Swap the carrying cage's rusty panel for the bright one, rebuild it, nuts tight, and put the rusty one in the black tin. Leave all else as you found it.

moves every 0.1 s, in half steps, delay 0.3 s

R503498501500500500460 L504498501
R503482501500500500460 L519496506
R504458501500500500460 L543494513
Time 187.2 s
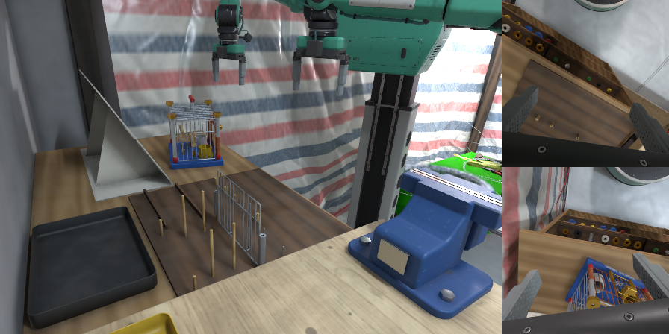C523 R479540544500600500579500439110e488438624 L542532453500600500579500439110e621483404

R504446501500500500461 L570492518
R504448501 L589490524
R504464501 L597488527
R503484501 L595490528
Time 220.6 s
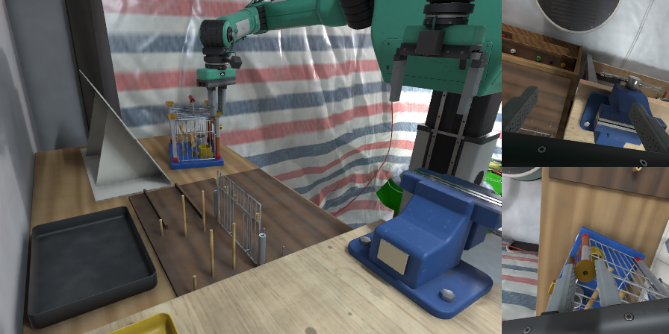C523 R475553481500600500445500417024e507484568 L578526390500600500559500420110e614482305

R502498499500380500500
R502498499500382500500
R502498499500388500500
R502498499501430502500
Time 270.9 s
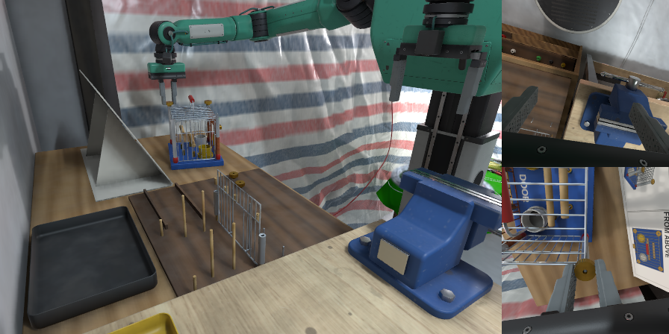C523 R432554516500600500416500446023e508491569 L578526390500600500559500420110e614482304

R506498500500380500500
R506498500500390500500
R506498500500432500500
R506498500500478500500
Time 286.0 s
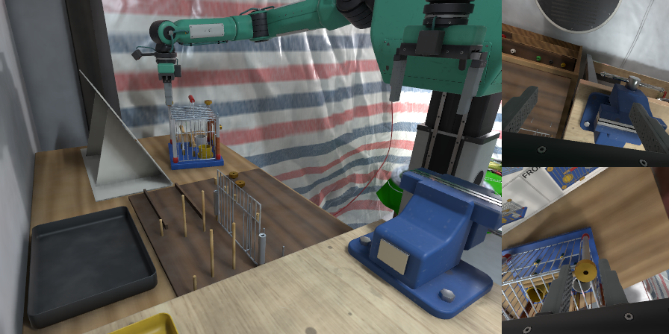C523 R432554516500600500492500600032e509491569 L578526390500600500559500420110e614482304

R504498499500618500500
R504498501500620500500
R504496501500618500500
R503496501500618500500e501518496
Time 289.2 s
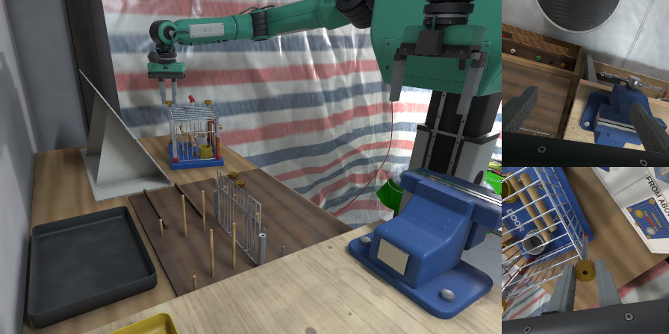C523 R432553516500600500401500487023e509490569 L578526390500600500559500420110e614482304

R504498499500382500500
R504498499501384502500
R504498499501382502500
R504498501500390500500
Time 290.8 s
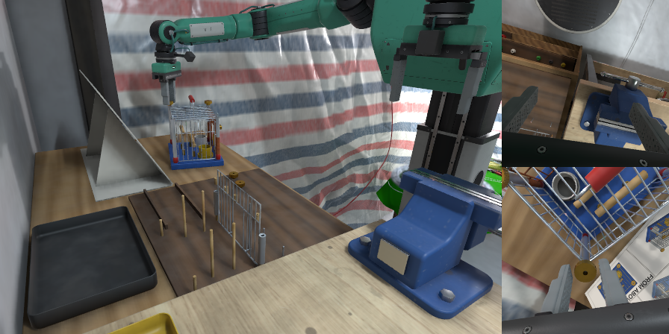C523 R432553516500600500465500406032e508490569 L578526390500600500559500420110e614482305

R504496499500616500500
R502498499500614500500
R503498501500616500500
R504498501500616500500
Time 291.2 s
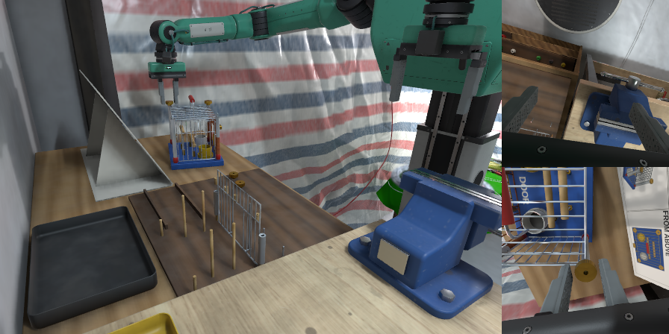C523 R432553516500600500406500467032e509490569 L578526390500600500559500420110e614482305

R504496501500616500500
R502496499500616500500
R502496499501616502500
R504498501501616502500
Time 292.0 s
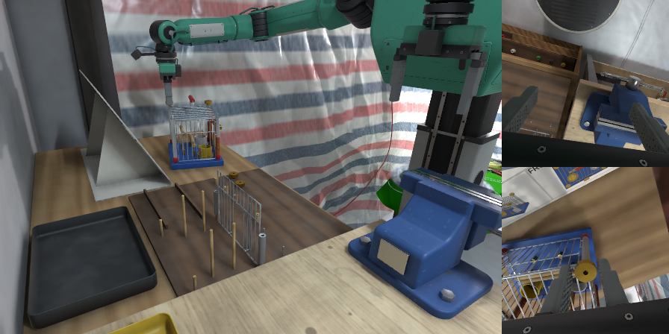C523 R432553516500600500484500599032e509491569 L578526390500600500559500420110e614482304

hold
hold
R504498501500452500485
R504498501500404500500
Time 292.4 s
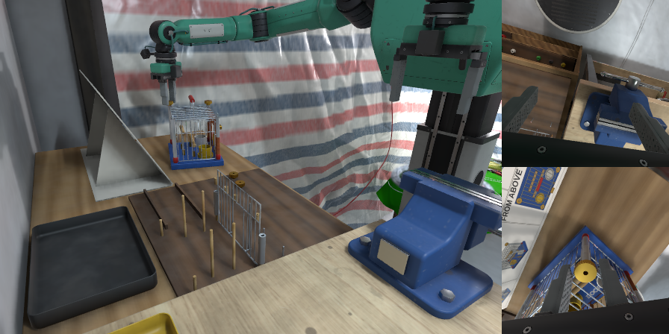C523 R432553516500600500535500594032e509491569 L578526390500600500559500420110e614482304

R504496501500388500500
R504496499501384502500
R502496499501384502500
R502498499500386500500
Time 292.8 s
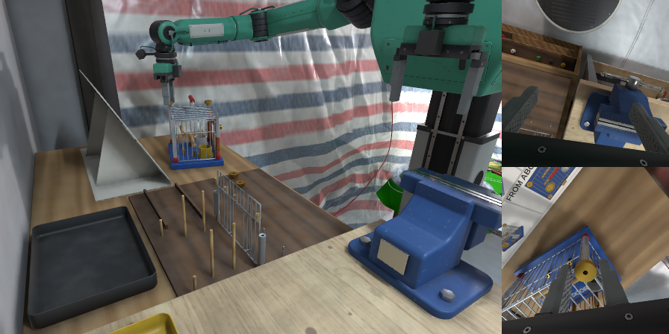C523 R432553516500600500501500600032e509491569 L578526390500600500559500420110e614482304

R502498499500388500500
R504498499500386500500
R504498501500384500500
R504498501500386500490
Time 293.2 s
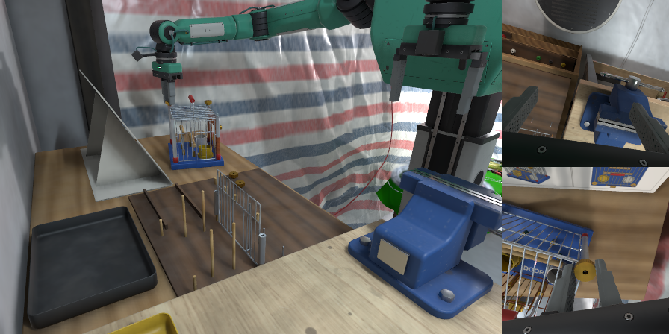C523 R432553516500600501424499565024e509490569 L578526390500600500559500420110e614482304

R502498499500384500500
R504498499500386500500
R504496501500386500500
R504496501500384500500
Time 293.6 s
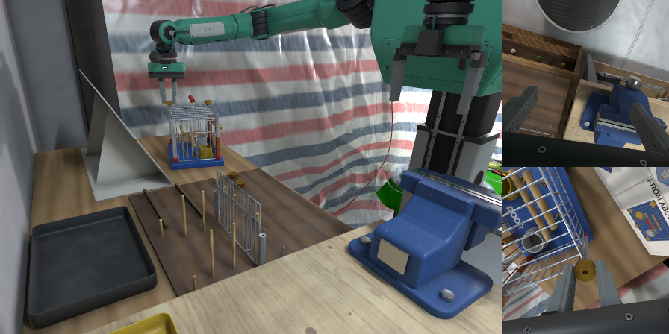C523 R432553516499600500401499484024e509490569 L578526390500600500559500420110e614482304

R504496501502384499500
R504496501502386499500
R504498501500386500500
R504498501500394500500
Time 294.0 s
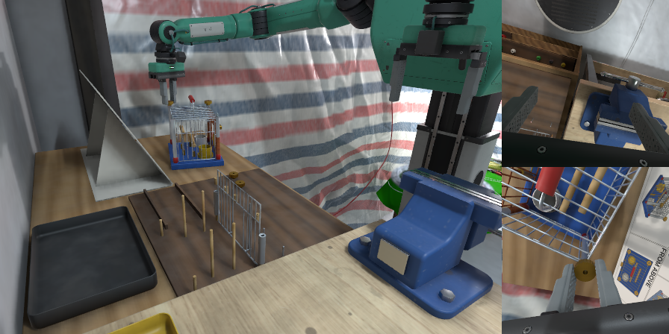C523 R432553516500600500449499414024e509489569 L578526390500600500559500420110e614482304

R504496501501434502500
R504496501500476500500
hold
hold
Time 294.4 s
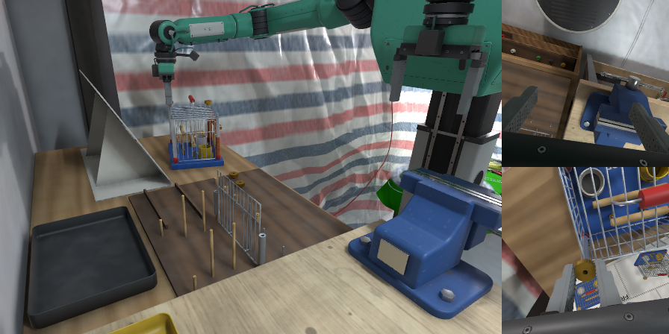C523 R432553516500600500530500405024e508489569 L578526390500600500559500420110e614482304

hold
R504492501
R504490501
R504490501
hold
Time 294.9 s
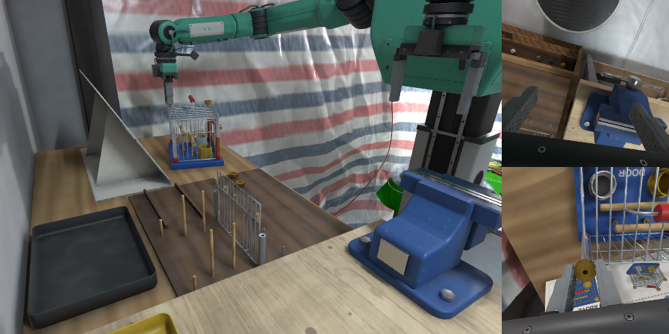C523 R432553516500600500540500408024e508489569 L578526390500600500559500420110e614482304

hold
hold
R504472499500514500500
R509450495500530500500
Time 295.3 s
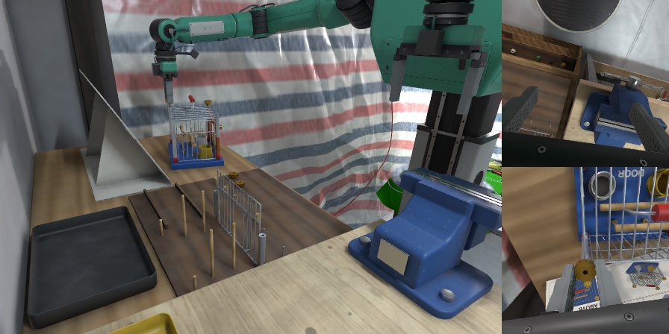C523 R432552516500600500540500408024e509489569 L578526390500600500559500420110e614482304

R522440484501544502500
R536446470500554500500
R554458455500564500500
R567474443499570498500
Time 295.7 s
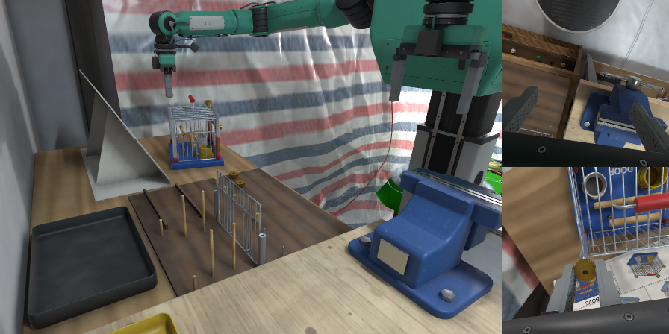C523 R433546515500600500526500403024e509487570 L578526390500600500559500420110e614482304

R577490435499568498500
R580502432499564498500
R578512432500560500500
R578516432498556501500
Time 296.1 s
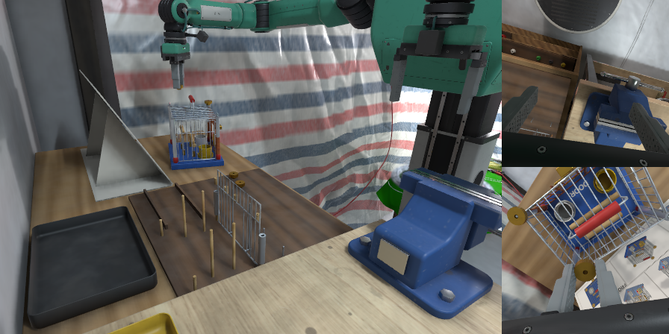C523 R445538504500600500477500403024e510484571 L578526390500600500559500420110e614482304

R580518432497556499500
R579518434497554499500
R578518432500554500500
R576518433500556500500
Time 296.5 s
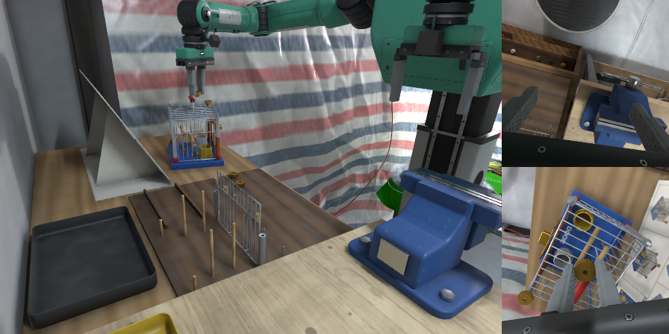C523 R461541489499600500437500422024e509486570 L578526390500600500559500420110e614482305

R578522432499558498500e482576455
R577526435499560498500
R574536438500562500500
R570544439500566500500
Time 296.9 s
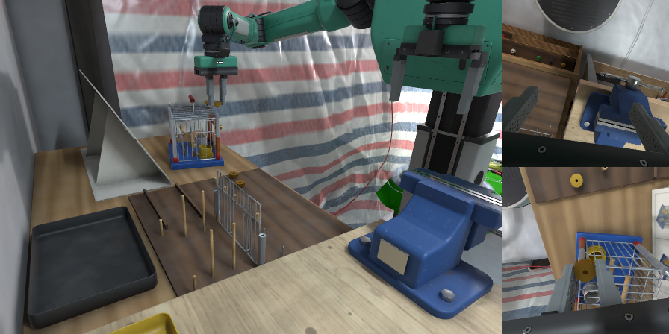C523 R478546475499600500411500455024e505497564 L578526390500600500559500420110e614482305

R565554443500568500500
R559564450500572500500
R551574457498572501500
R541580466498570501500
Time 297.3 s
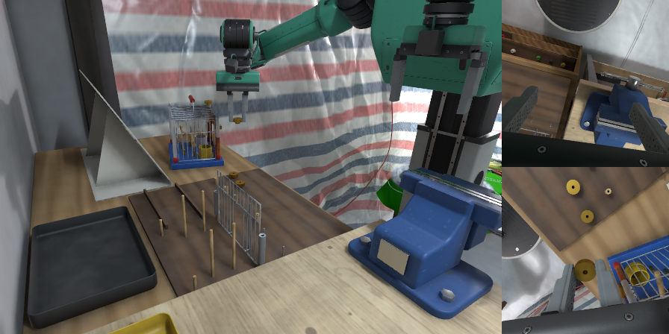C523 R493555461500600500400500501024e503514553 L578526390500600500559500420110e614482305

R531588474500570500500
R519588483500562500500
R512574492500550500500
R508554497498534501500
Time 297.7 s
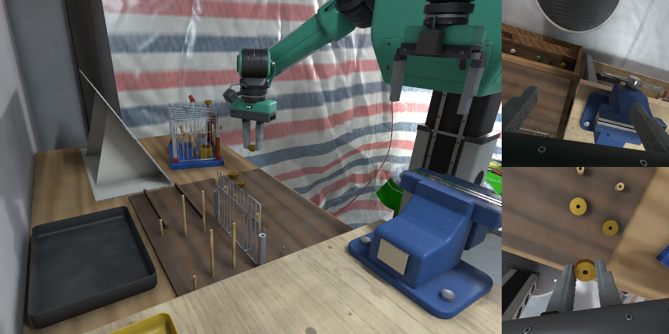C523 R502572452500600500415500552024e507530545 L578526390500600500559500420110e614482305

R504536499498518501500
R502520499501506502500
R502510499
R503502501500500500500
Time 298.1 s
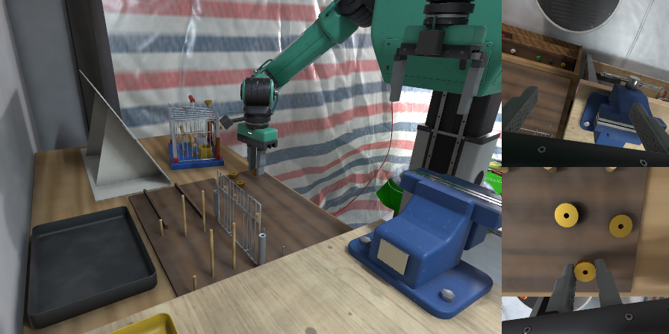C523 R505588450500600500436500577024e514539543 L578526390500600500559500420110e614482305

R503498501
hold
hold
hold
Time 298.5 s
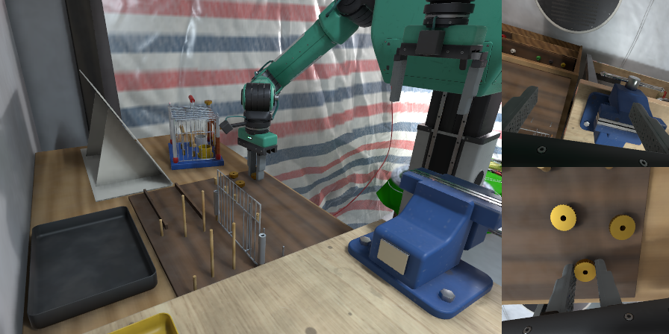C523 R504590450500600500438500578024e515540543 L578526390500600500559500420110e614482305

R500498500
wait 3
R503498501500500500510
hold
hold
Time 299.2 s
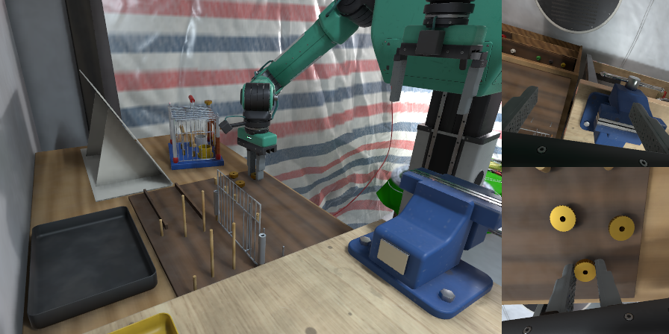C523 R504590450500600500437500578024e515540543 L578526390500600500559500420110e614482305

hold
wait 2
Re493494498
Re475474500
Re458456502
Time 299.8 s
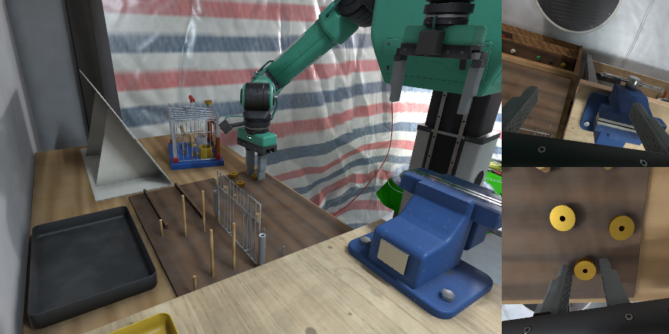C523 R504590450500600500437500578034e515540543 L578526390500600500559500420110e614482305

Re455450499
Re459450498
R503498501e463452496
Re464452494
